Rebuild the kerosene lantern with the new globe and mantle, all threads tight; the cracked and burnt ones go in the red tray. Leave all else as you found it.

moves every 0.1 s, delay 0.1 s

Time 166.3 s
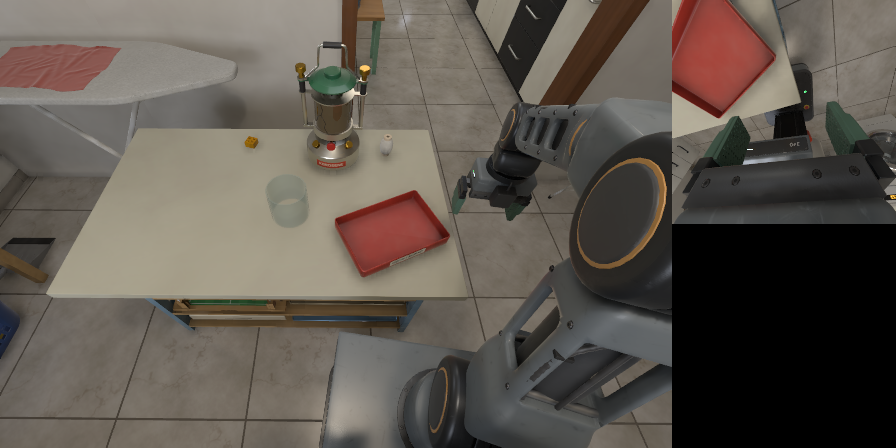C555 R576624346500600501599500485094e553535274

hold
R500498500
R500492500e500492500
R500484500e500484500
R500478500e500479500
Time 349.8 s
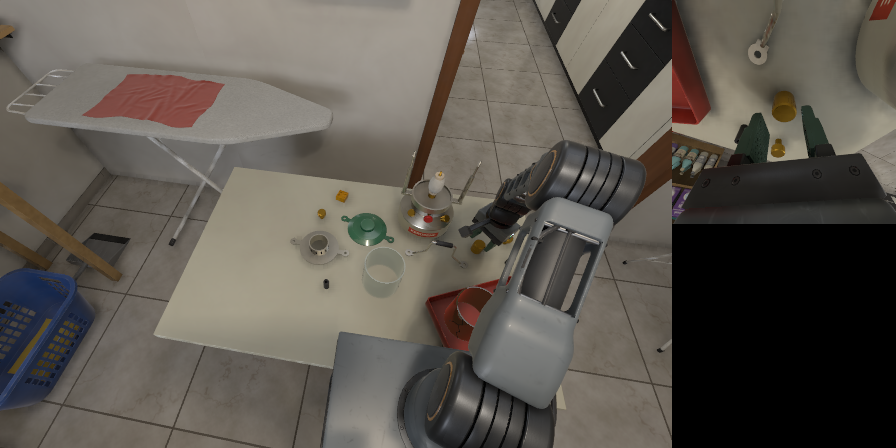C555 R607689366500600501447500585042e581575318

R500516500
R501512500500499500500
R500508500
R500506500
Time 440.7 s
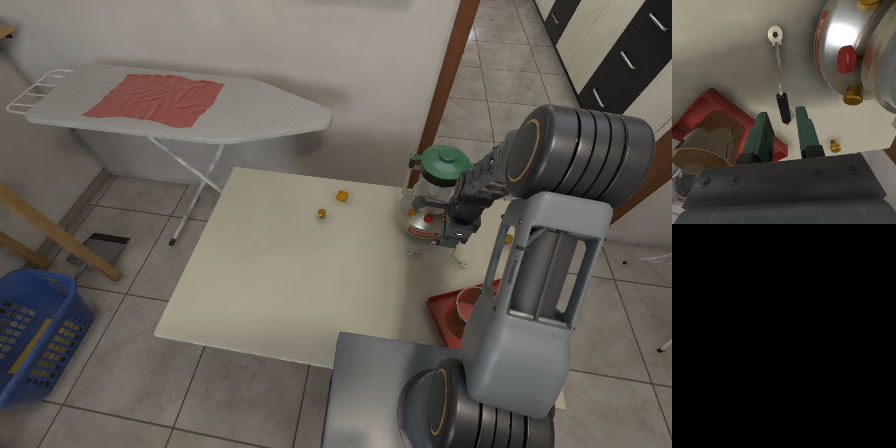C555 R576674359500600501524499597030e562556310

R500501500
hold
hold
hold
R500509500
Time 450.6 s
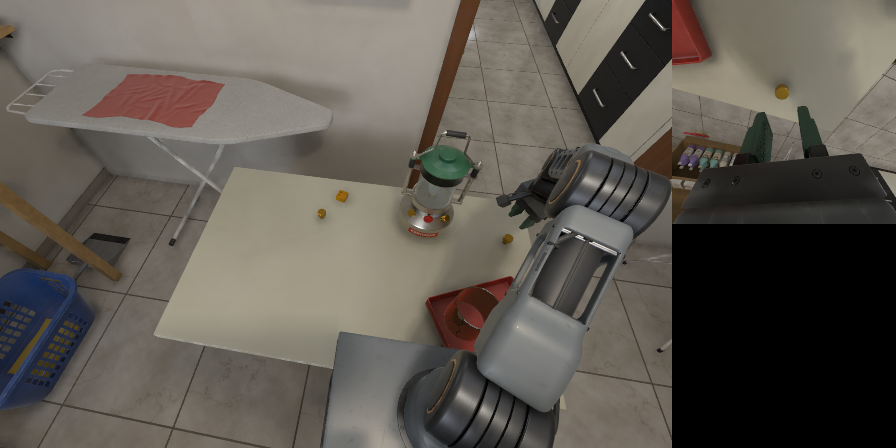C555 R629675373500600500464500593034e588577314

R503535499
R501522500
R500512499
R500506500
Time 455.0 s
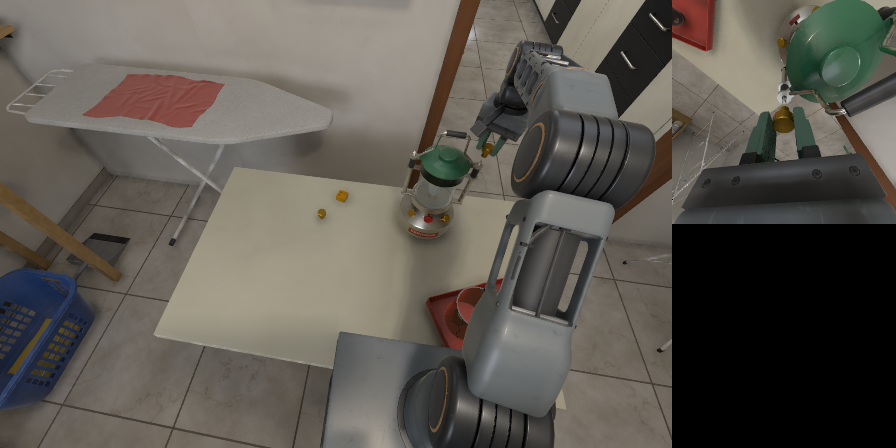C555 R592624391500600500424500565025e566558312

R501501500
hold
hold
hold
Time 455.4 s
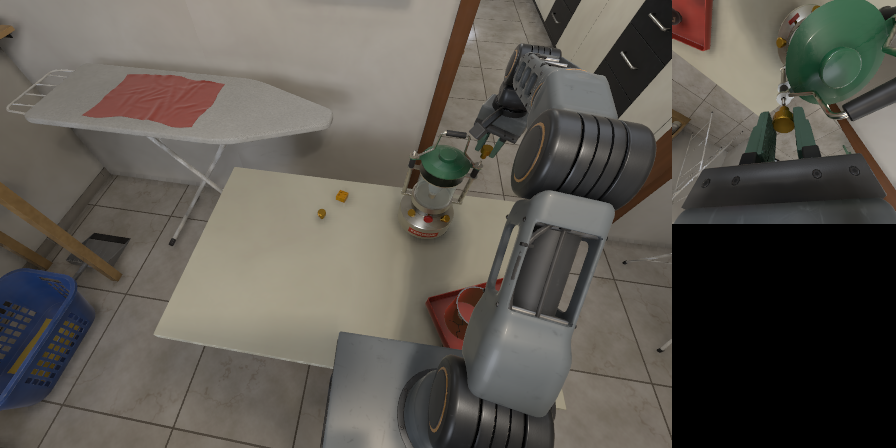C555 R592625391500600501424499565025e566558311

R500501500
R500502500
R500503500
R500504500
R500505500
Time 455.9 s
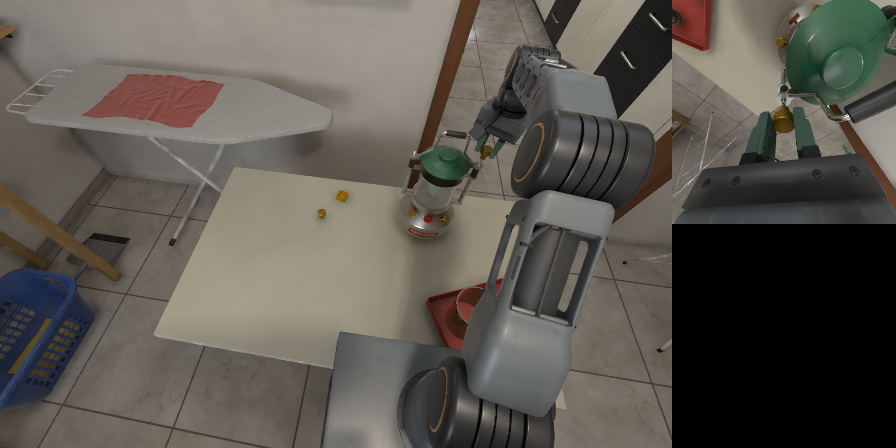C555 R592626391500600501424499565025e566558312

R500505500
R500504500
R500504500
R500505500
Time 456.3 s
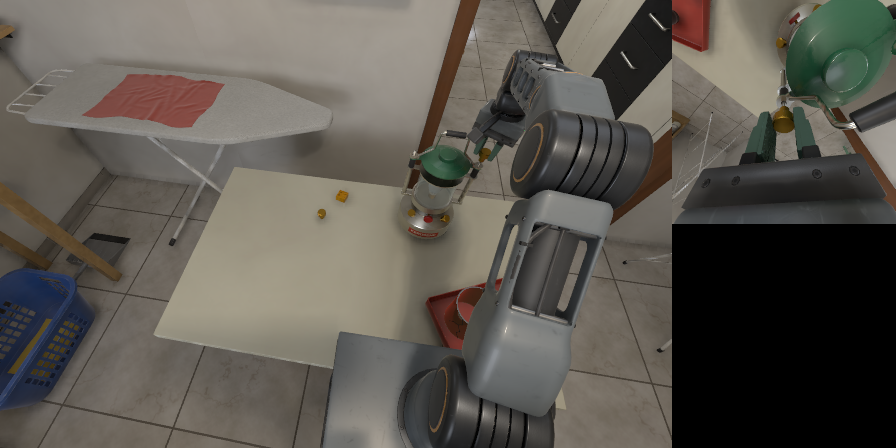C555 R592628391500600501424499565025e566559312

R500505500
R500505500
R500505500
R500505500
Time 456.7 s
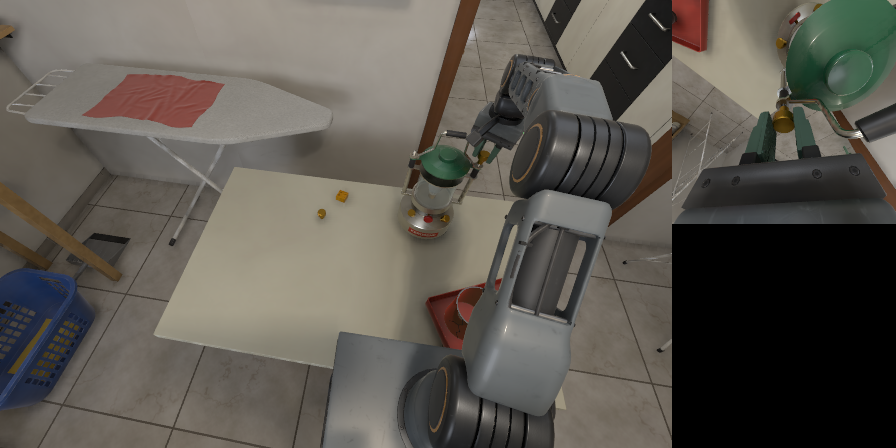C555 R592630391500600501424499565025e566559312

R500500500
hold
hold
hold
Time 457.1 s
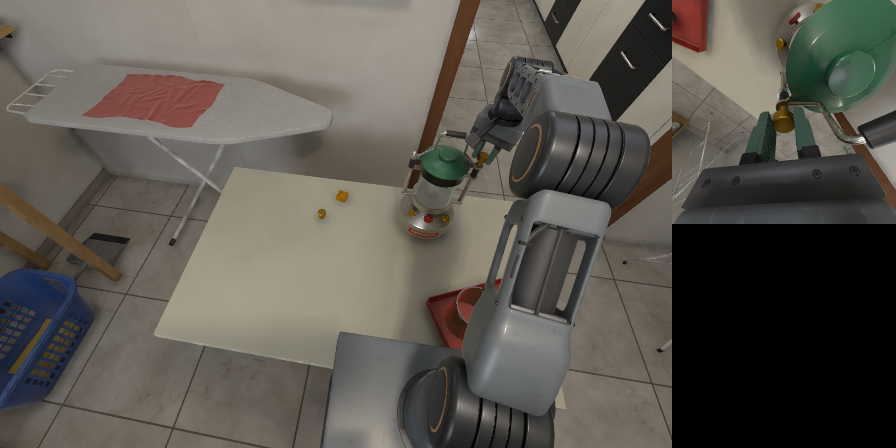C555 R592631391500600501424499565025e566559312

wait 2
R500500500500503500500
R500500500500523500500
R500500500500545500500
R500501500499556500500
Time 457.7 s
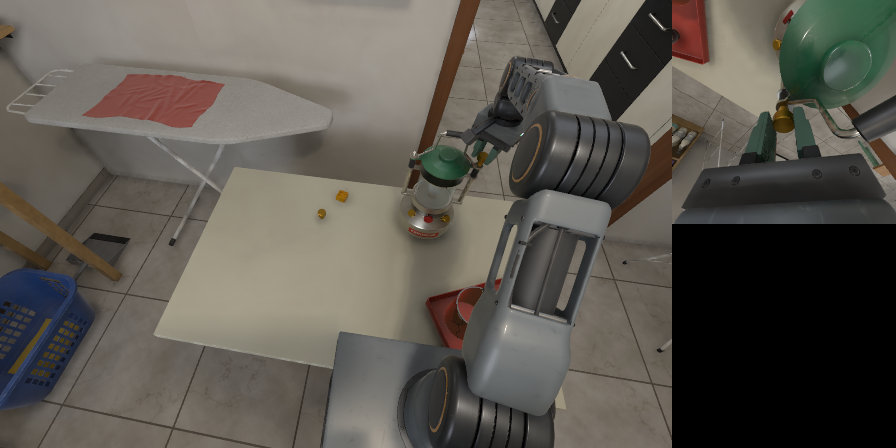C555 R592631391500600501440499580025e566559313

R500501500499558500500
R501501500500558500500
R501501500500558500500
R501501500499559500500
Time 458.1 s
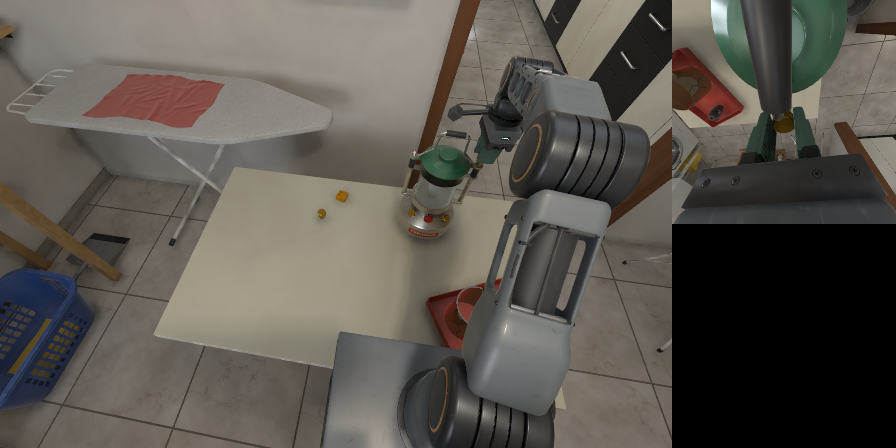C555 R592631391500600501519499598025e566559313

R500501500499556500500
R500501500500543500500
R500500500500528500500
R500500500500521500500
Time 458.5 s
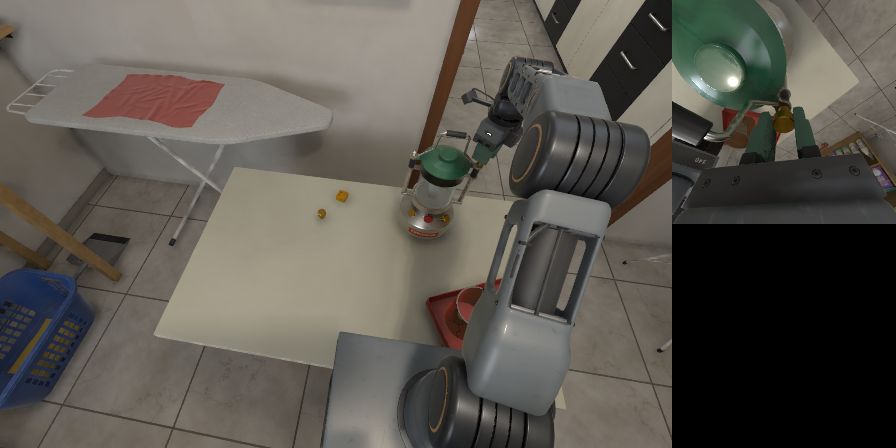C555 R592631391500600501578500562025e566559313

R500501500500519500500
R500501500500519500500
R500501500500522500500
R500500500500535500500
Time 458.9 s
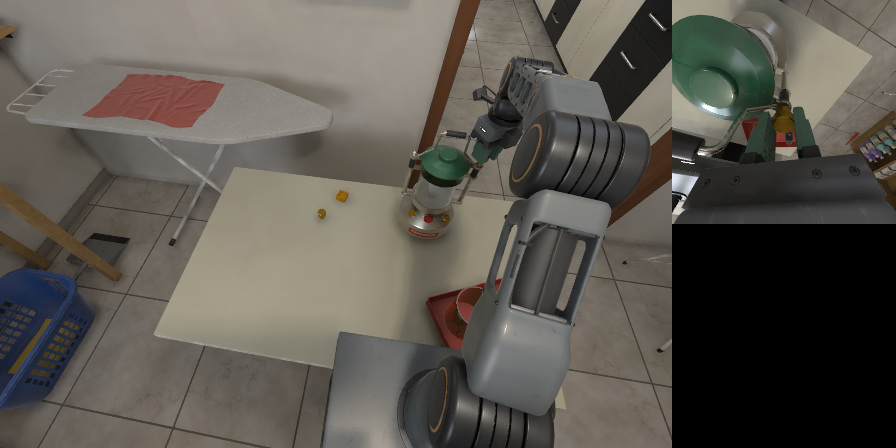C555 R592631390500600501593500538025e566559313

R500500499500549500500
R500501499500556500500
R500501499499558500500
R500501499499559500500
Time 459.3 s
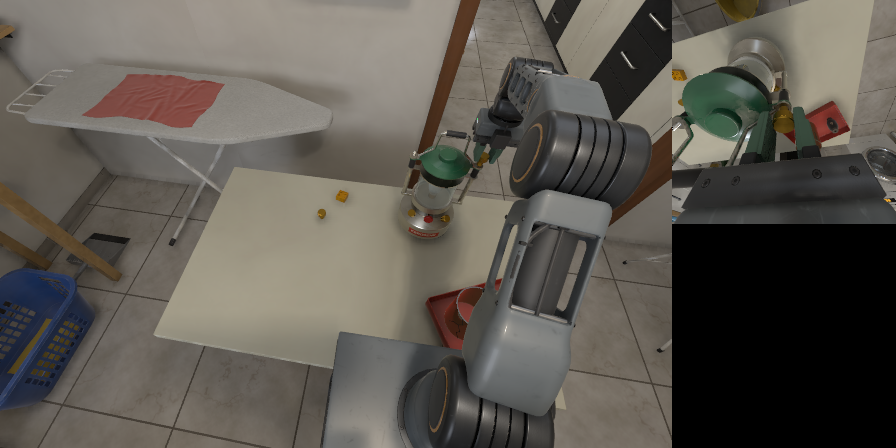C555 R592631390500600501595500469025e566559312

R500501499500559500500
R500501499500558500500
R500501500500558500500
R500501500500559500500
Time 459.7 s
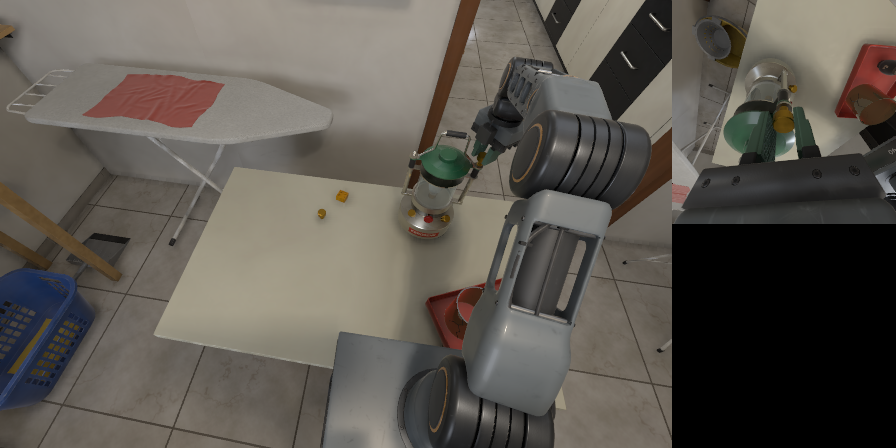C555 R592631390500600501539501408025e566559312

R500501500500559500500
R500501500500559500500
R500501500500558500500
R500501500500558500500
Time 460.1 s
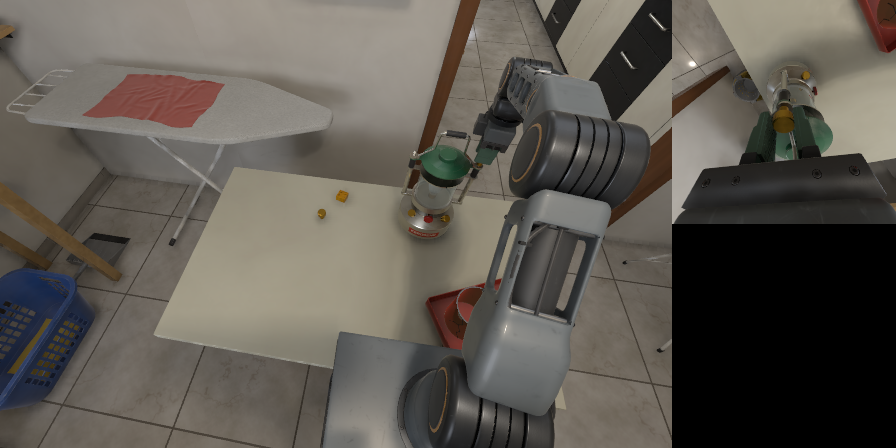C555 R592631391500600501456501410025e566559312

R500501500500558500500
R500501500500558500500
R500501500500555500500
R500500500500535500500
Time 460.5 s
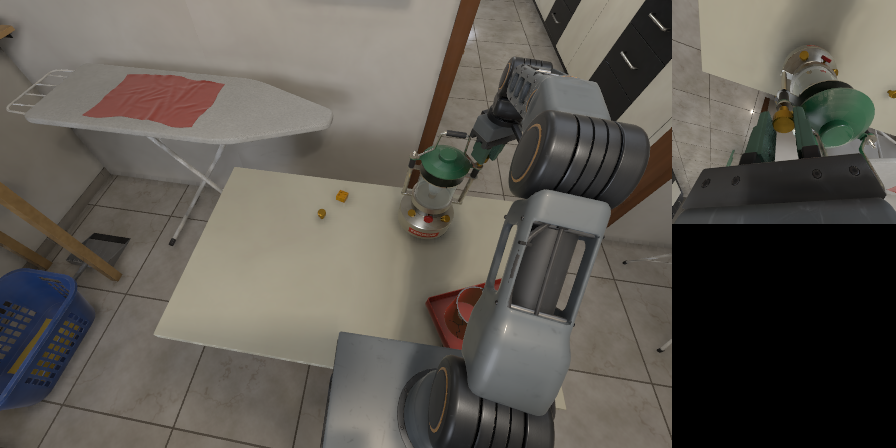C555 R591631391500600501404501472025e566559313

R500500500500514500500
hold
hold
R500501500500500500510
R500501500500500500507
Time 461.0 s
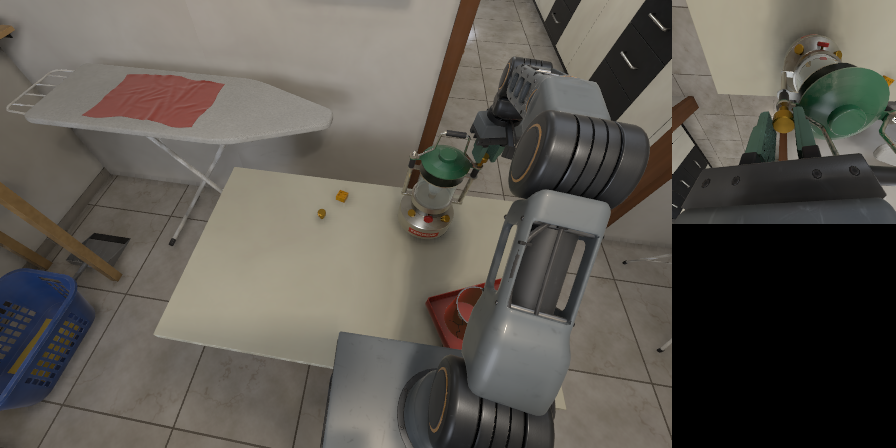C555 R591631391500600501400500494025e566559313

hold
R500500500
R500499500500496500500
R500499500500477500500
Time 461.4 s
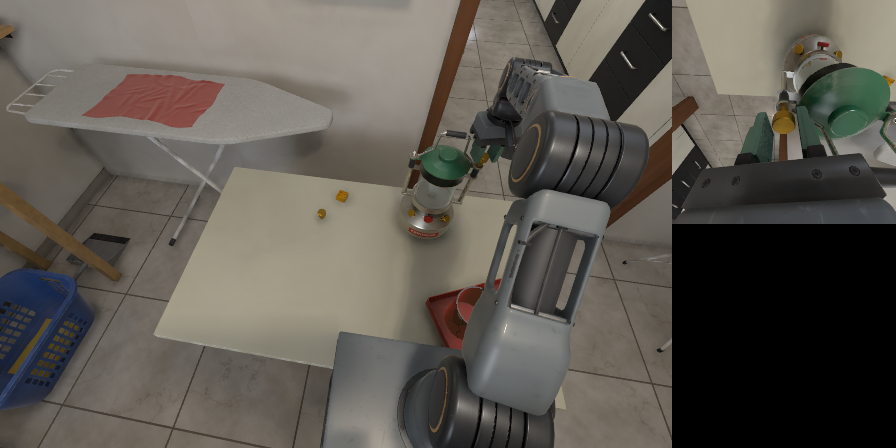C555 R591631391500600501400500494032e566559313

R500498500500456500500
R500498500500445500500
R500498500500443500500
R500499500500443500500
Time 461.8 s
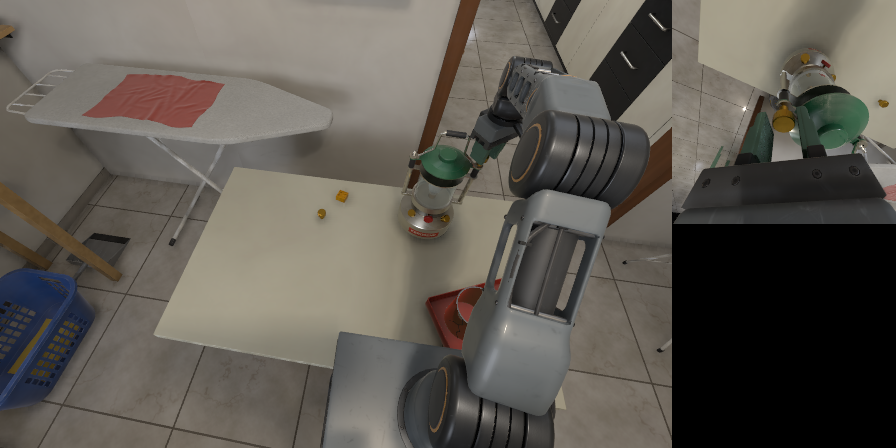C555 R591630391500600501417501444032e566559313

R500499500500443500500
R500500500500443500500
R500500500500442500500
R500500500500442500500
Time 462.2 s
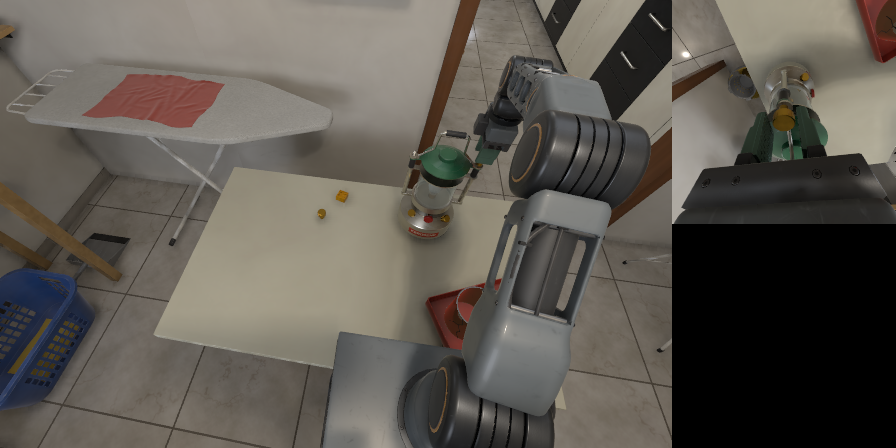C555 R591630391500600501485501401032e566559312

R501500500500443500500
R501500499500444500500
R500500500500444500500
R500499500500443500500
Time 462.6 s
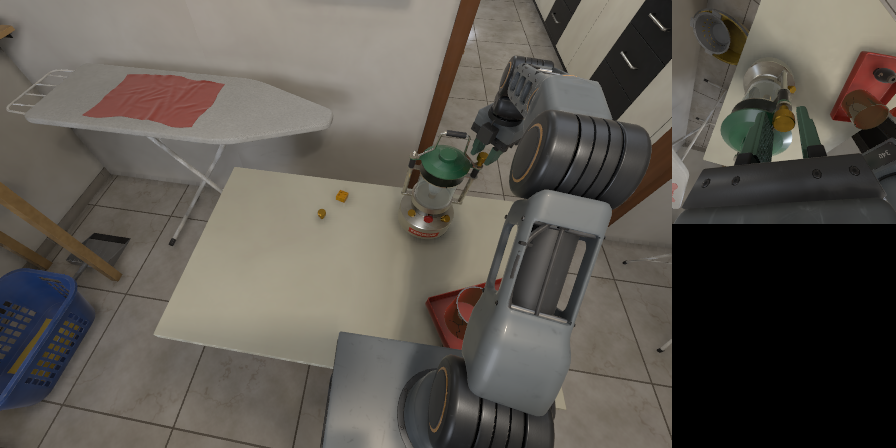C555 R592630390500600501563501422032e566559312

R500500500499442500500
R500500500499442500500
R500500500500442500500
R500500500500443500500
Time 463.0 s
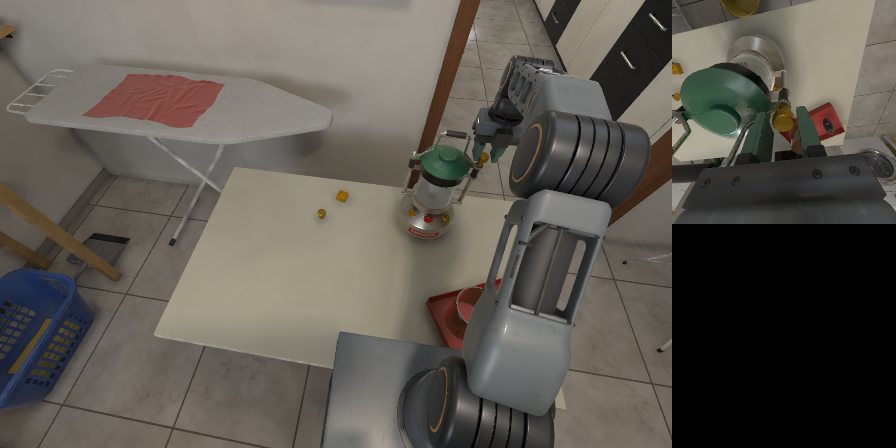C555 R592630390500600500600500495032e566559312

R500500500500443500500
R500501500500443500500
R500501500500442500500
R500501500500443500500
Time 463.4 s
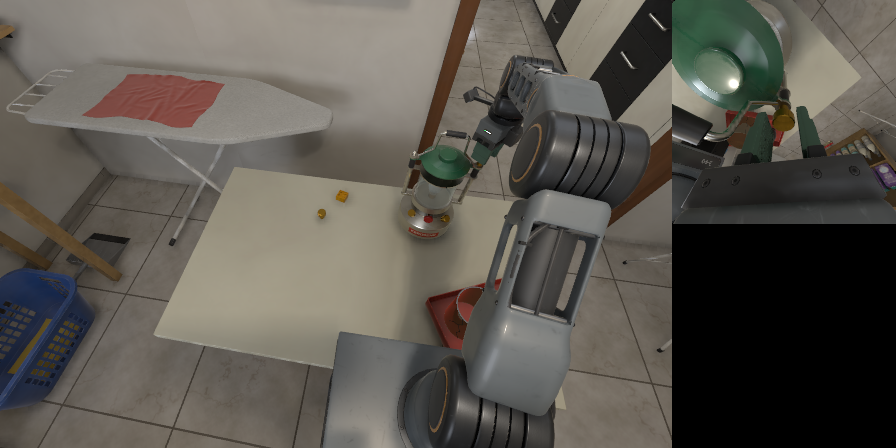C555 R592630390500600501571499570032e566559312

R500501500500447500468
R500501500500466500500
R500501500500487500500
hold
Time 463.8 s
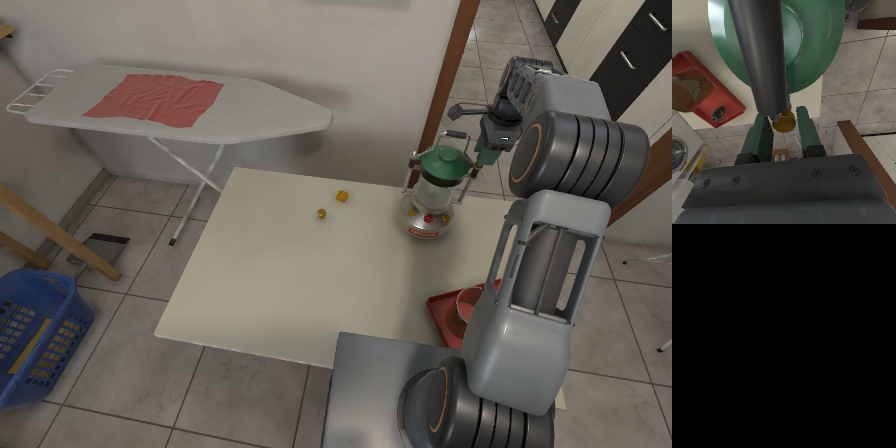C555 R592631390500600500509499600032e566559313

hold
hold
R500500500500504500500
R500500500500523500500
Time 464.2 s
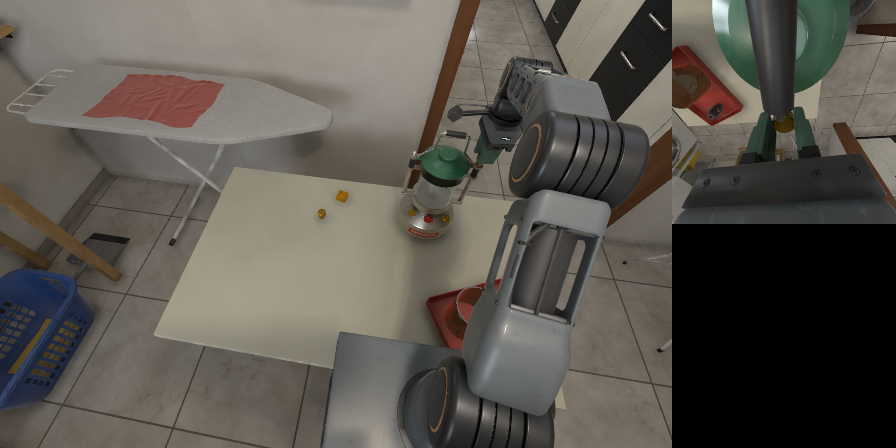C555 R592631390500600501507499600025e566559313

R500500500500544500500
R500500500500555500500
R500500500500557500500
R500500500500558500500
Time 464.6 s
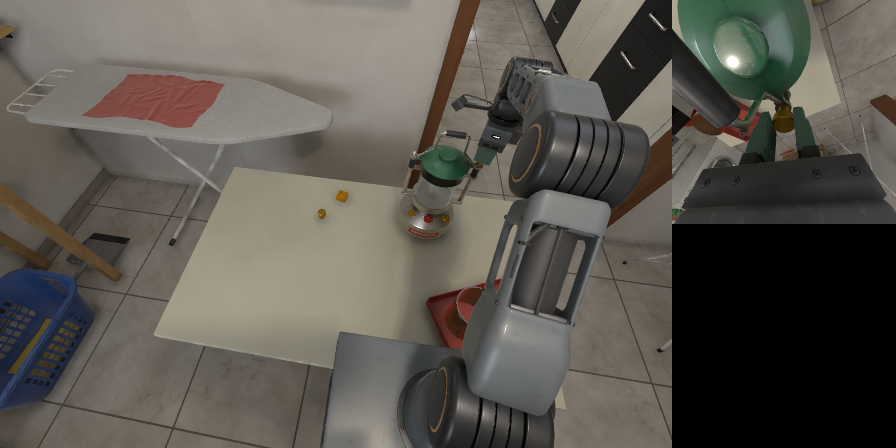C555 R592631390500600501556499583025e566559313

R500500500500558500500
R500500500500557500500
R500500500500557500500
R500500500500558500500
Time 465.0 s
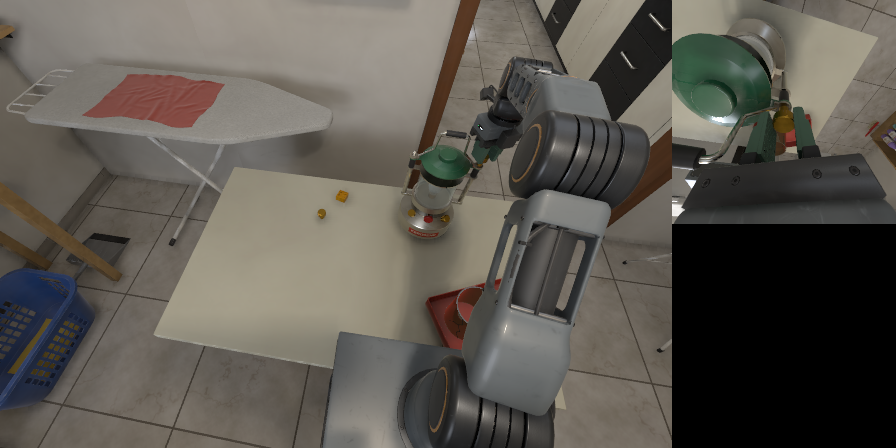C555 R592631390500600501599500514025e566559313

R500500500500558500500
R500500500500557500500
R500500500500557500500
R500500500500557500500
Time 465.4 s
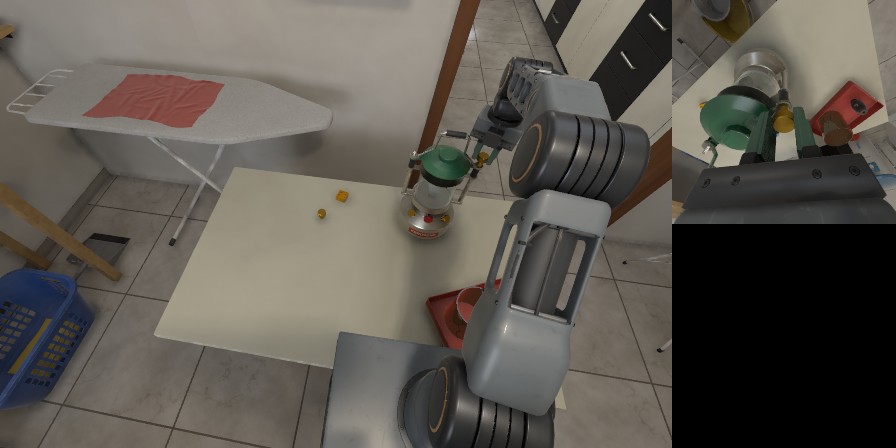C555 R592631390500600501577501436025e566559312

R500500500500557500500
R500500500500557500500
R500500500500557500500
R501500500500558500500
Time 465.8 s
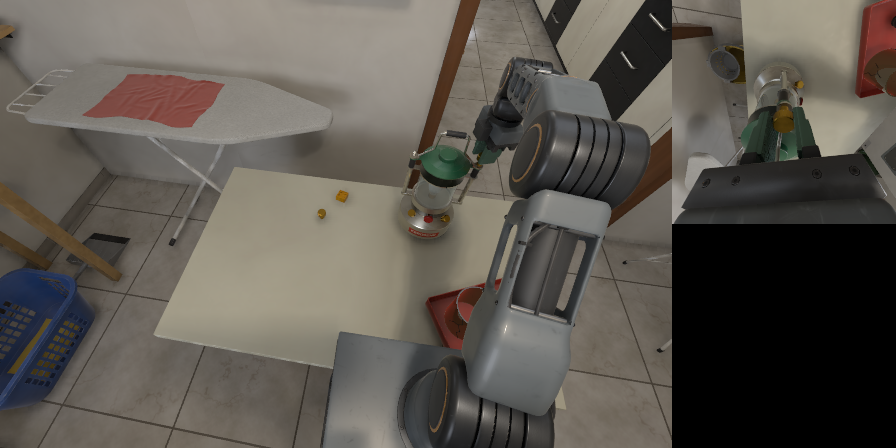C555 R591631390500600501505501400025e566559312

R501500499500557500500
R500500499500557500500
R500500499499558500500
R500500499499557500500
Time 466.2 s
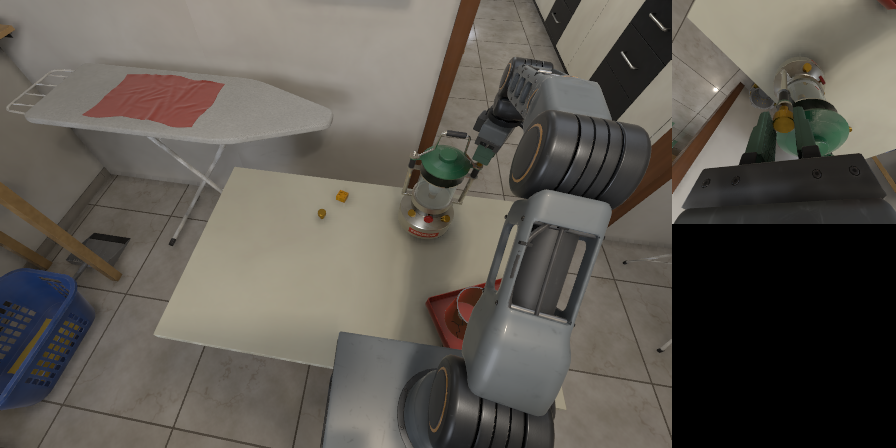C555 R592631390500600501429501429025e566559312

R500500499500553500500
R500500499500535500500
hold
hold
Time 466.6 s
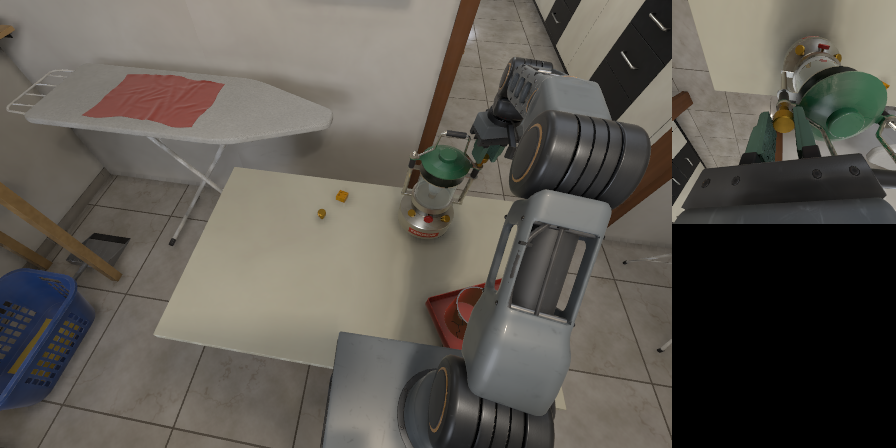C555 R592631390500600501400500491025e566559312

hold
R500500499500500500510
R500500499500500500507
hold
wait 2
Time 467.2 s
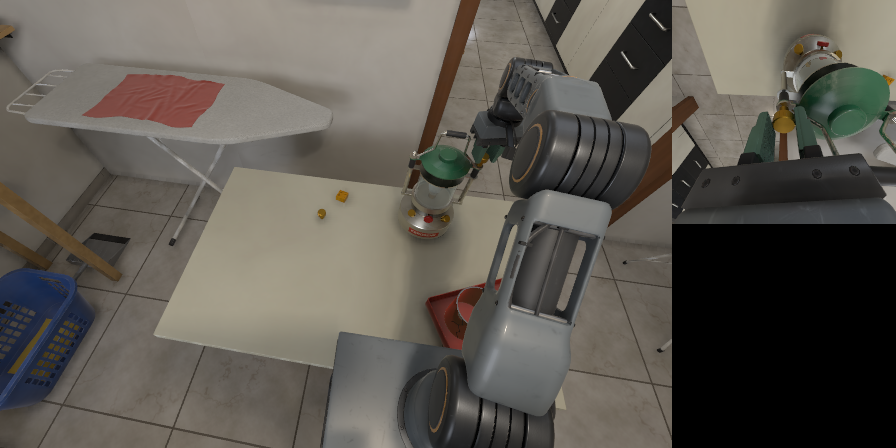C555 R592631390500600501400500494031e566559312

hold
R500500500499487500500
R500499500500465500500
R500498501500449500500
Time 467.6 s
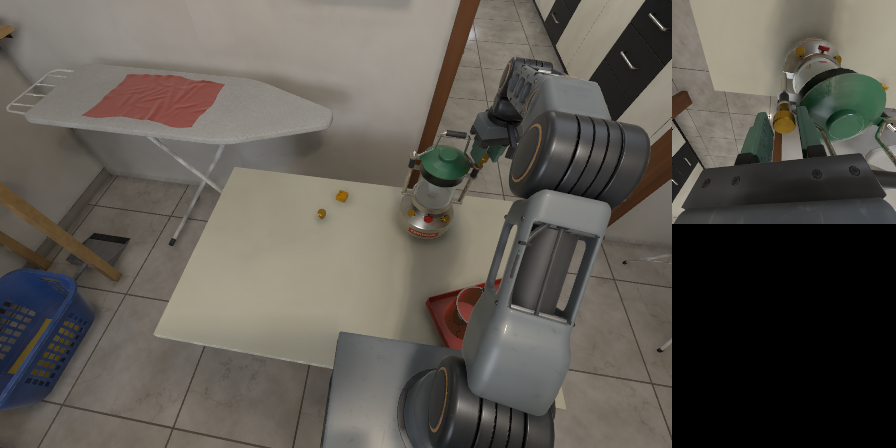C555 R592631390500600500402500480032e566559313

R500498500500444500500
R500499500500443500500
R500499500500443500500
R500499500500443500500
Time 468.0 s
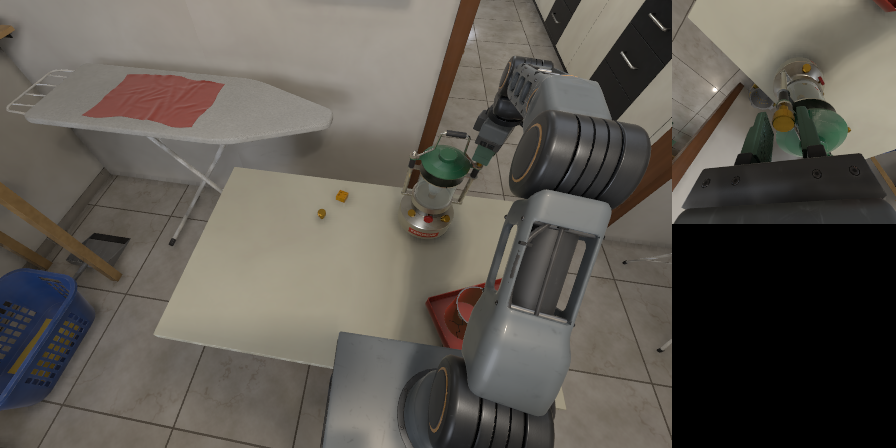C555 R592630390500600501447501415032e566559312

R500500500500443500500
R500500500500443500500
R500500500500443501500
R500500500500443501500
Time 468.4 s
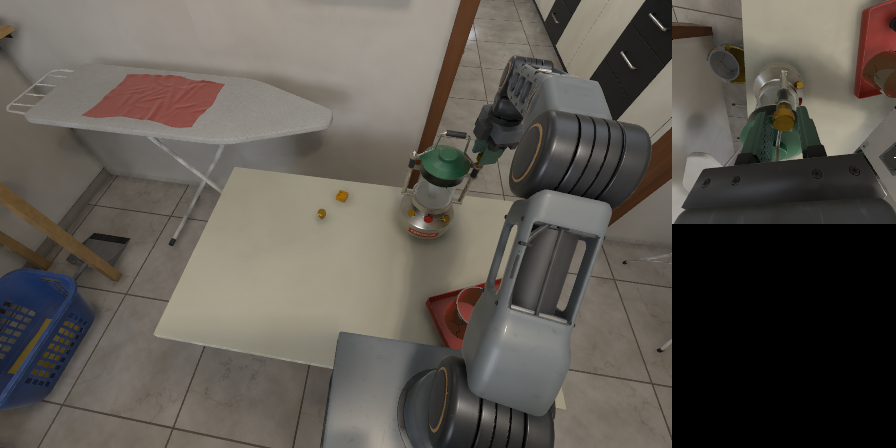C555 R591630390500600501526501404032e566559312

R501500500500443500500
R500500500500443500500
R500500500500443500500
R500500500500443500500
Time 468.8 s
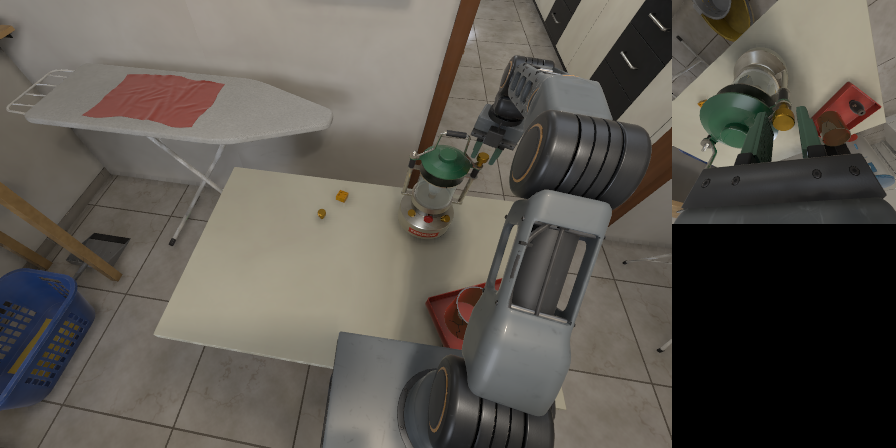C555 R592630390500600501589501455032e566559312

R500500500500443500500
R500500500500443500500
R500500500500443500500
R500500500500442500500
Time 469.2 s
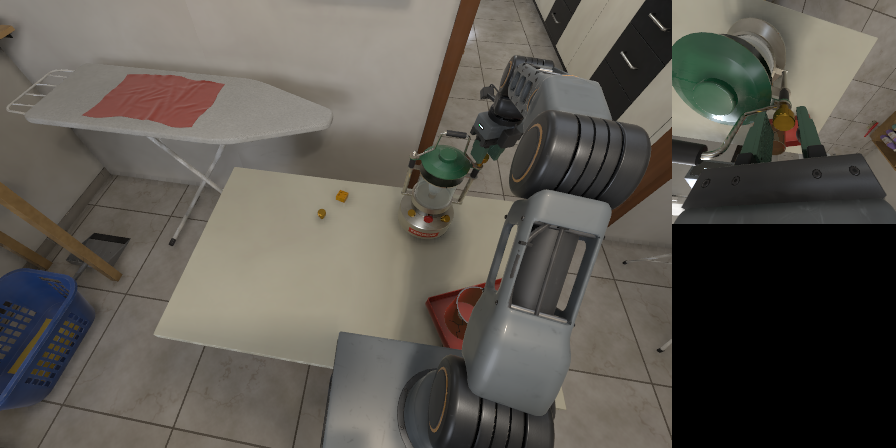C555 R592630390500600500594500535032e566559312

R500501500500443500500
R500502500500443500500
R500502500500443500500
R500501500500455500469
